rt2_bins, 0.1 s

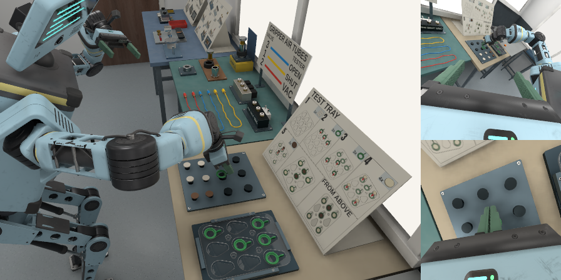R 595 -352 40, 39 -14 -91, -33 -94 0, 1. L 396 113 297, 30 -89 -35, -84 -42 35, 110. Base. Camera 238 -961 735, 33 70 -63, 91 -42 0

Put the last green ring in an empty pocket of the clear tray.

0 121 114 133 128 128 130 254 128 128 128 128 128 128 0 128 128 128
